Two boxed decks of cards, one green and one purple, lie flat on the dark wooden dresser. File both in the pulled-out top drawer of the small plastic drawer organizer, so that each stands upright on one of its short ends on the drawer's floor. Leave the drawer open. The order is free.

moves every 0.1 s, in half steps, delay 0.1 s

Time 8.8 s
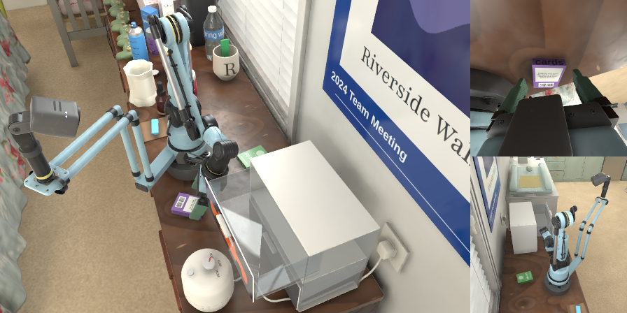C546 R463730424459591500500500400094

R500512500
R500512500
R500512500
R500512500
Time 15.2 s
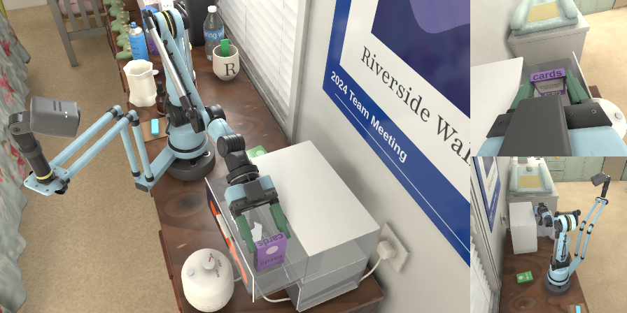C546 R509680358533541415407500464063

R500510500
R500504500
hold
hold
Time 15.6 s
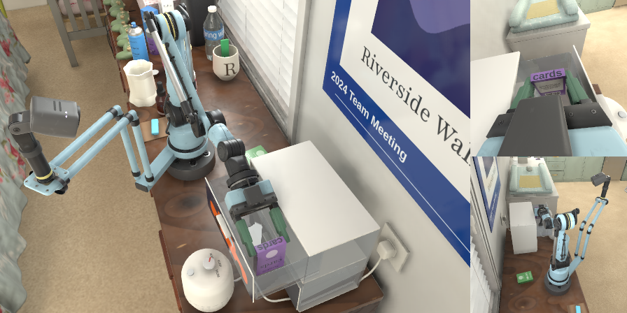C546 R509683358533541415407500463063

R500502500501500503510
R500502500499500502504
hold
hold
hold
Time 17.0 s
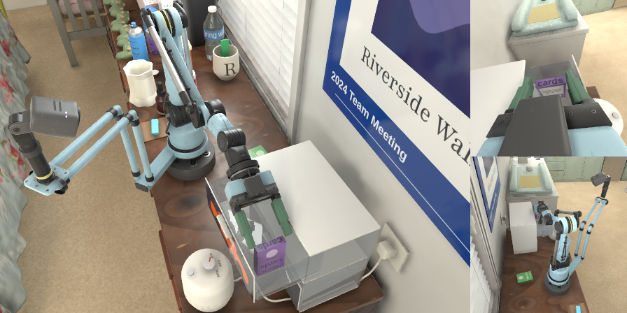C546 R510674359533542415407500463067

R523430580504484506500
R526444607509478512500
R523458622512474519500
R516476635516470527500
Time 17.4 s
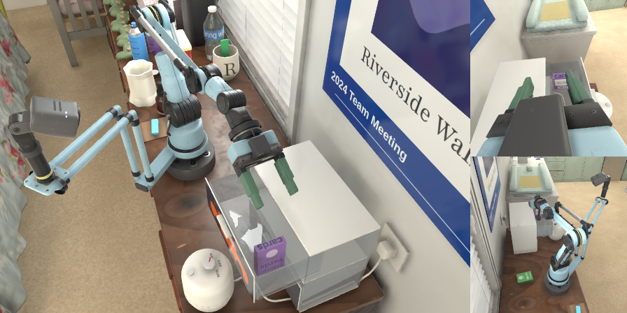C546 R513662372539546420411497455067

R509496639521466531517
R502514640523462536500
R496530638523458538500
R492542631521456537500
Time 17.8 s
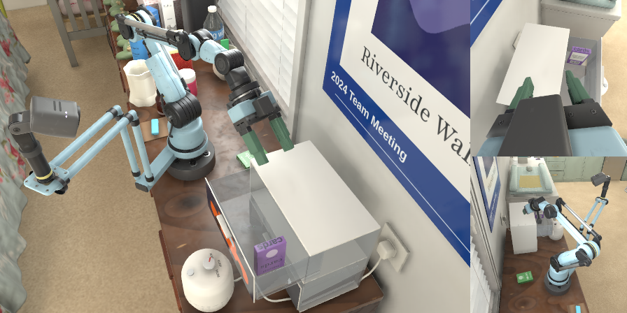C546 R515661404543567440428486432067

R492552626519454536500
R491562618519454536500
R489574611519452536500
R488586600517452536500
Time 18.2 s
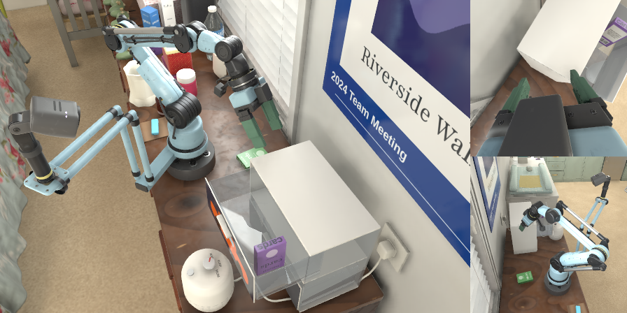C546 R513671428539584462456481412084

R488600589516454538500
R488614576518456538500
R487622567518458538500
R487620561517458536500
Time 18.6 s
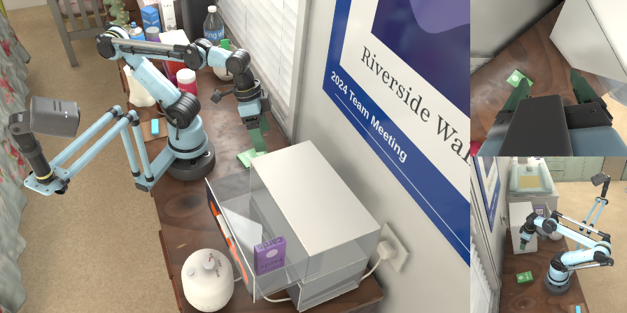C546 R511689443527594480486483402084

R487612561514458532500
R488598559512460527500
R490584558510464520500
R491572556507466515500
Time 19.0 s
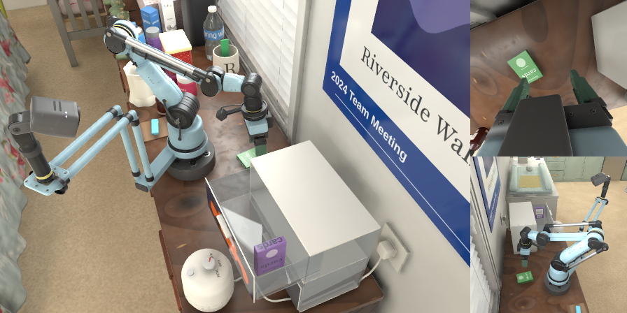C546 R508714457506600496521494402084

R492562552505468510500
R495550545502472505500
R497540539501476503500
R498532531501482503500
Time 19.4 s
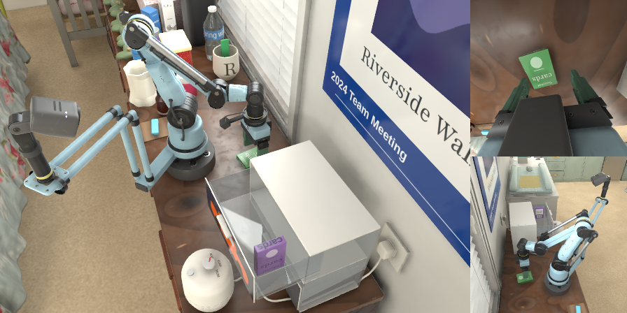C546 R506726467501600499542499409084

R498524525502486501500
R499512515
hold
R500500500
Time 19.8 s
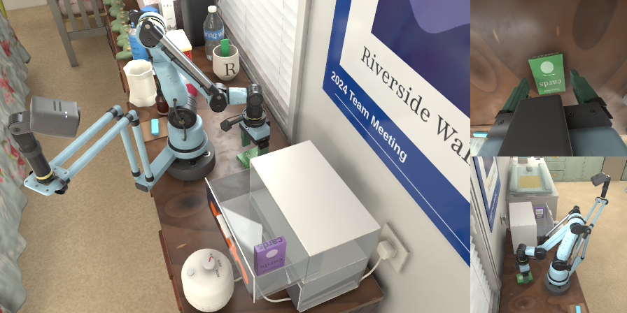C546 R506730472500600499549499413084

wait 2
R500502500
R500508500
R500510500
R501512498
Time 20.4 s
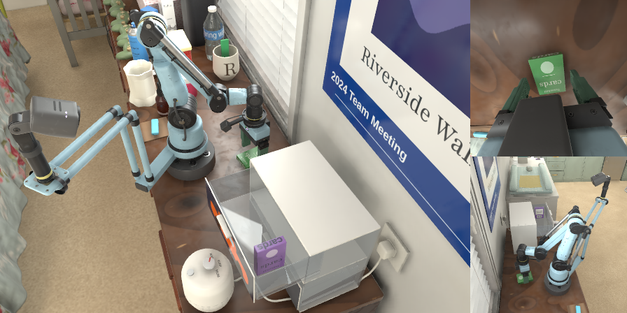C546 R506731471500600499549499413084

R499512497
R498512499502502501500
R500512500
R500512500
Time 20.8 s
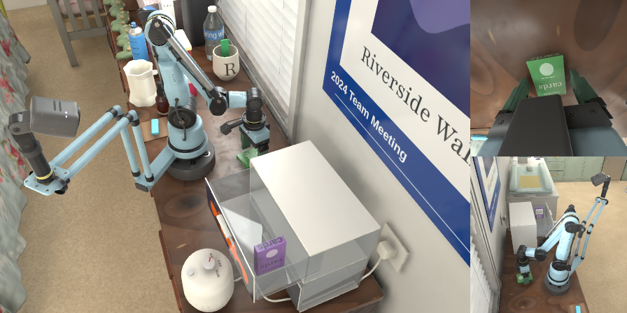C546 R506734471500600500549500413084

R500512500
R500512500
R500508500
hold
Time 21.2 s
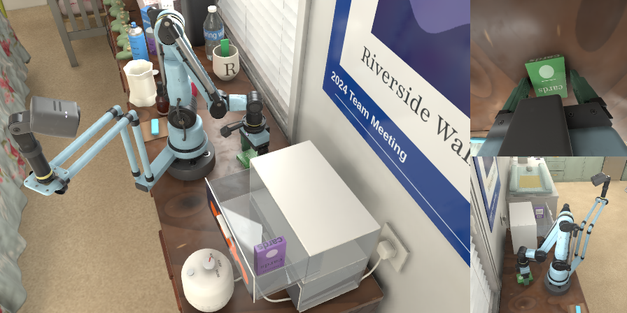C546 R506736471500600500548500412084

hold
R500500500500500500467
hold
hold
hold
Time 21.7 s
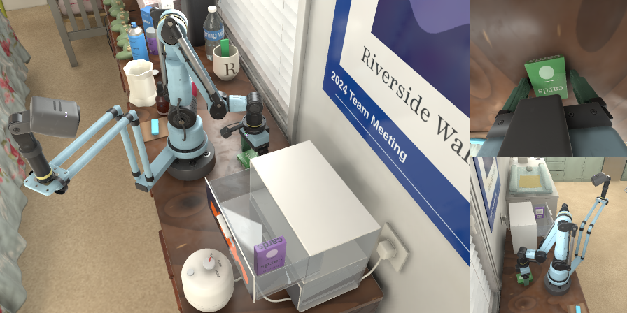C546 R506737471500600500548500412079

hold
hold
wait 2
R493492485
R486480468
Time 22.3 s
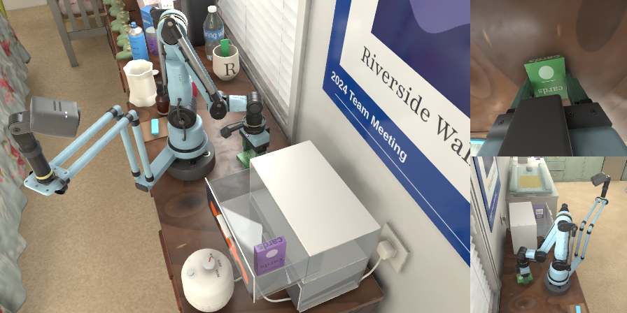C546 R506736471500600500548500412063

R476470447500504500500
R470466434498506499500
R464472422498500499500
R460480416497492501500
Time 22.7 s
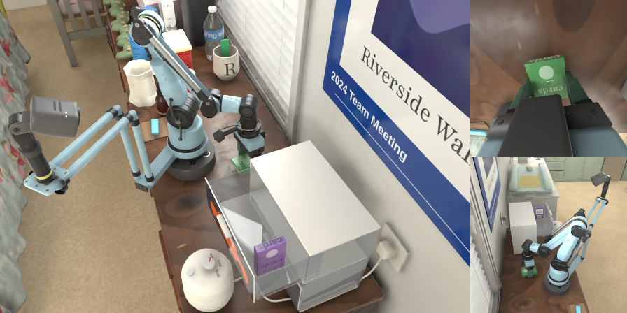C546 R501730460500600501546501411063

R461494412497486501500
R460506414497488501500
R464518422497498501500
R468524434499508502500
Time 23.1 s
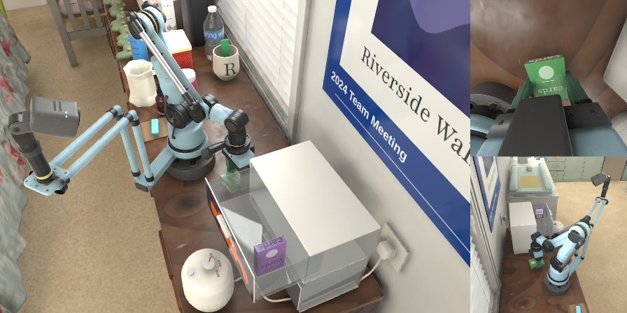C546 R493730443500600501553500415063

R473526444
R478524454
R484518467
R490512480
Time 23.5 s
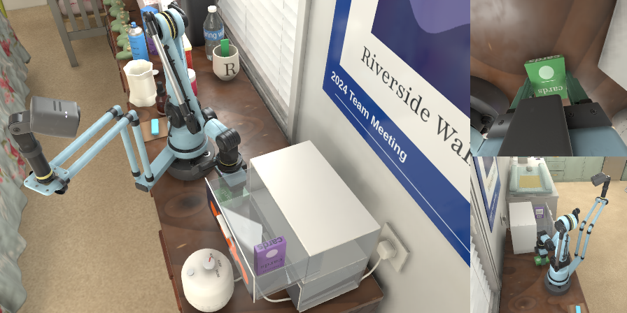C546 R488735432500600501549501413063

R495508490
R499506496
hold
hold
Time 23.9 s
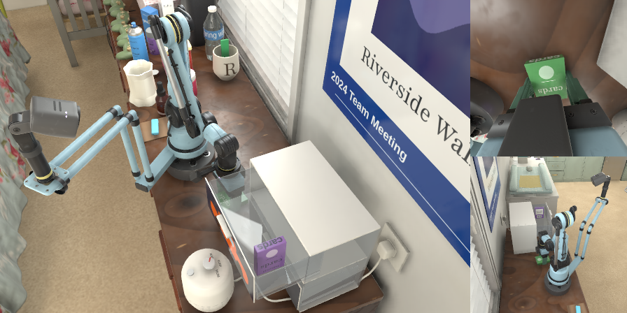C546 R487736430500600500549500413063

R500500500500502500500
hold
hold
R500502500500500500521
hold
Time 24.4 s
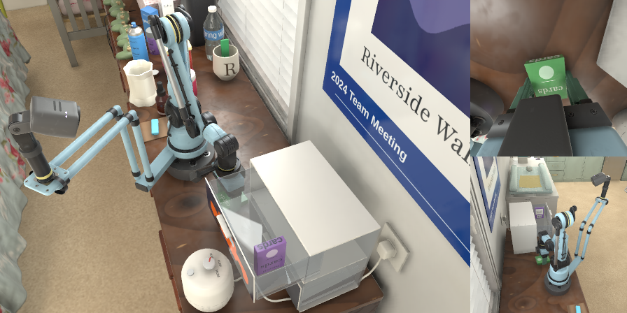C546 R487737430500600500549500413063

hold
hold
hold
hold
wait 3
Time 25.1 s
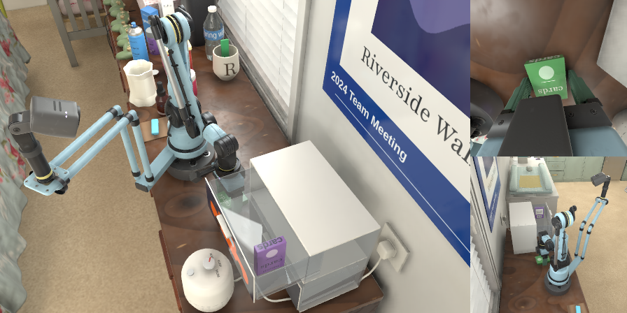C546 R487737430500600500549500413084

hold
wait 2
R500480500
R502460501499498502500
R506454506500494513500
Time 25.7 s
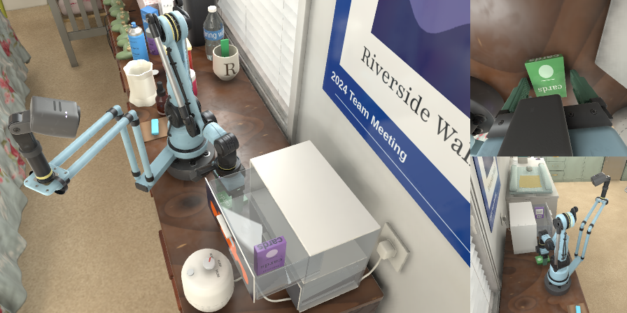C546 R487734430500600500549500413084

R513460511497492527500
R515472512490492541500
R514486509480496550500
R513498507469500551500
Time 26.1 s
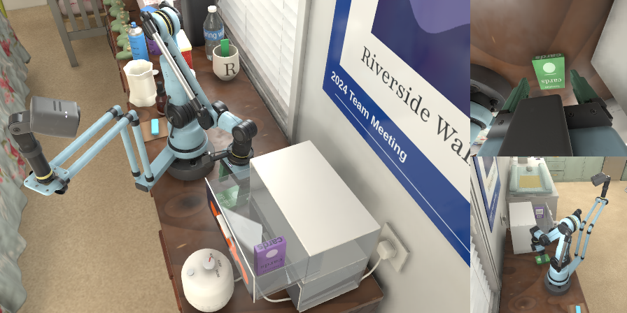C546 R489727432479598495552507415084

R513502505465504545500
R515506505467504533500
R517510506476502521500
R511508506486500510500
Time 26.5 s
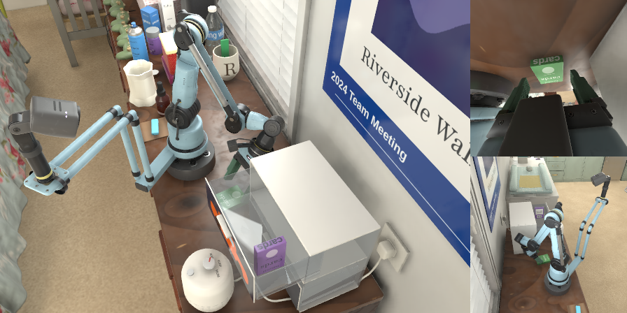C546 R492728433452584475549502413084

hold
hold
hold
R500502500
R500508500
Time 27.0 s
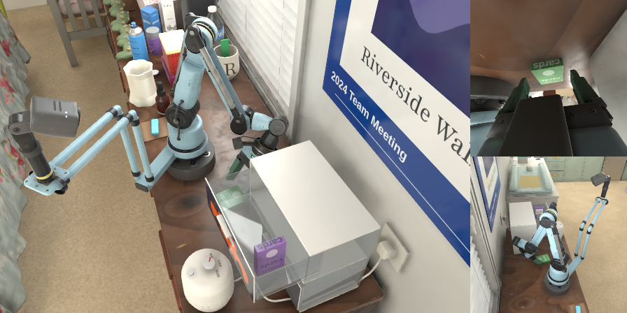C546 R493728434450582471549499413084

R500512500502500501500
R500512500
R502512501503502499500
R502512501
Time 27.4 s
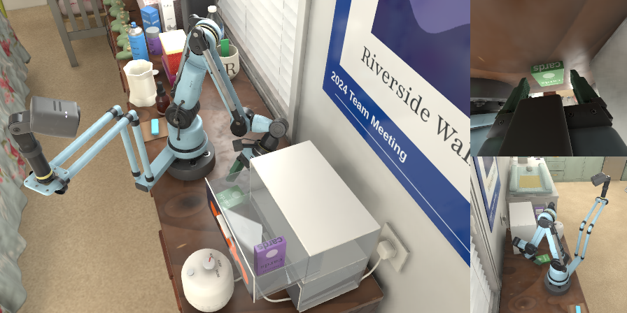C546 R493730434450582472549500413084

R502512501
R500512500
R500512500
R500512500
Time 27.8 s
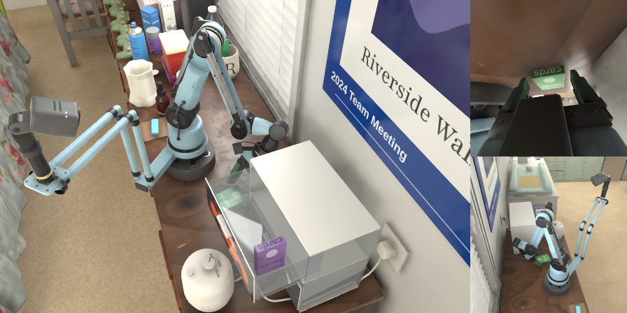C546 R493733434450582473548501413084

hold
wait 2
R500500500500500500467
hold
hold
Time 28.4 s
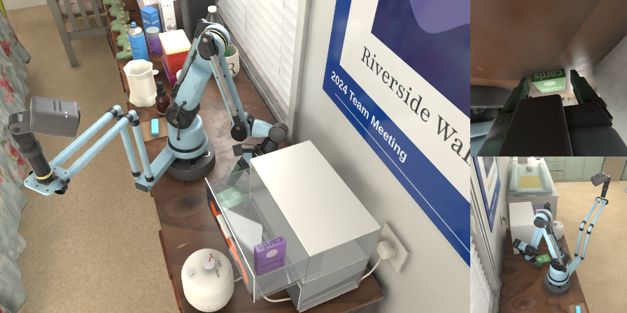C546 R493734434450582473548501413084

hold
hold
hold
hold
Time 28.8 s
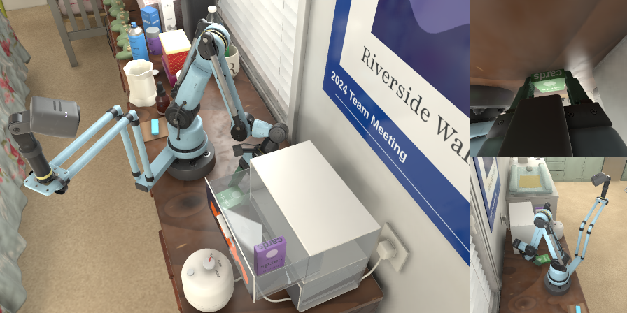C546 R493734434450582473548501413064

hold
R496480499
R492456497503502499500
R491430497509506499500
R491414497514508496500
R492406499522510493500
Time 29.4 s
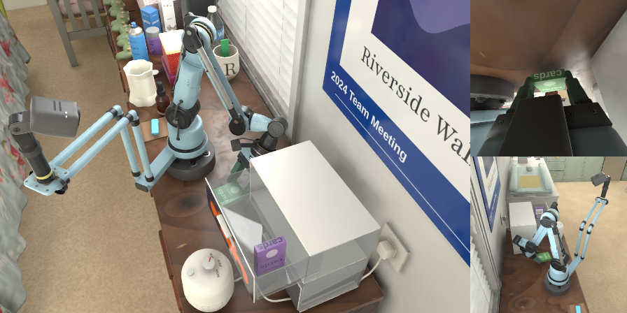C546 R492727433450583476547503412063

R492404504529512489500
R494402504535514485500
R496400505540516478500
R499398502542518472500
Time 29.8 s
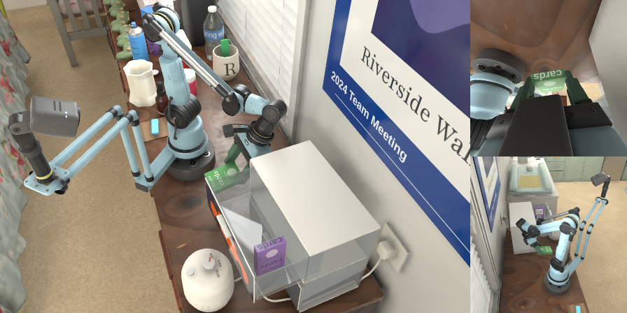C546 R491710434455589494541515410063

R503396497542520466500
R509398486537520460500
R515398476531522454500
R518400466525522452500
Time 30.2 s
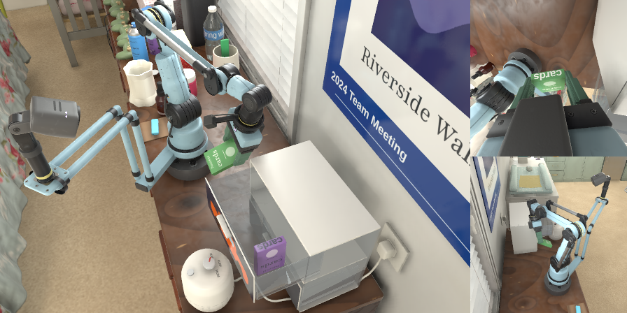C546 R491689434475594525535532412063

R522404457520520448500
R526408445515518446500
R529410436509516444500
R531414428503512444500
